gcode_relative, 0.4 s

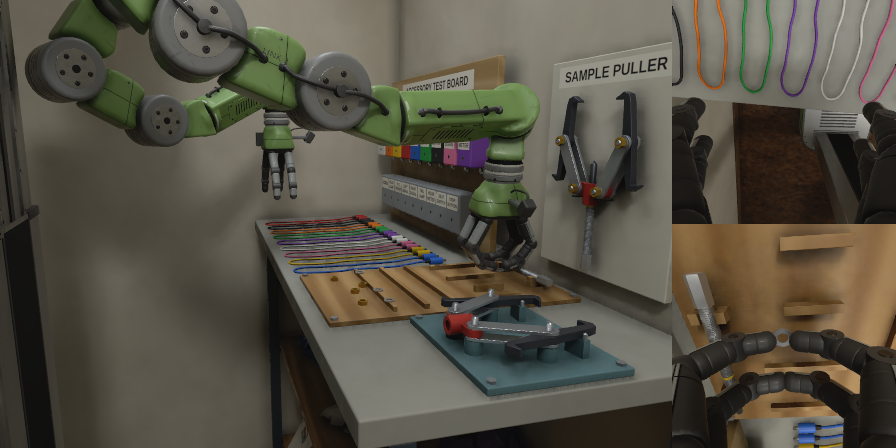R 659 -118 28, 1 10 -99, -99 10 0, 9, tips 18 -13 131, 18 12 131, -18 6 129, -18 -6 129. L 394 356 119, 0 0 -100, 0 -100 0, 126, tips 18 74 147, 18 -74 147, -18 -74 147, -18 74 147. Base. Camera 153 -828 259, 30 94 -18, 95 -31 -1

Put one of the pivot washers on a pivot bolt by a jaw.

T1 G91 G1 X-31.4 Y-88.7 Z23.6 A-1.6 B0.6 C-28.8 S0.0
T2 G91 G1 X-0.3 Y-0.1 Z0.2
